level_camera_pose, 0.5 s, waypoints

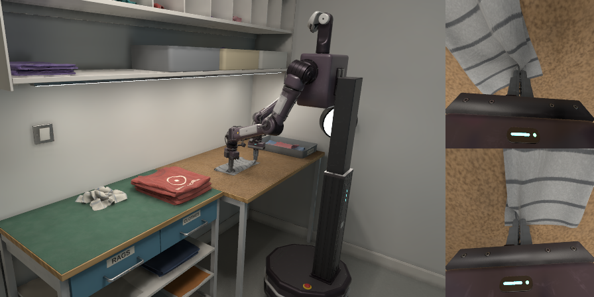R 248 686 2162, -2 100 1, -89 -2 45, 2. L 72 686 1941, -2 100 2, 47 3 -88, 2. Base. Camera 1517, 1 28 96, 100 -3 0
R562672791498600501411498545002 L518672735498600502547503412002 B500500500

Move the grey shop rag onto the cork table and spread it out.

R561675791500600500411500545000 L517675736499600500547500412002 B499501500
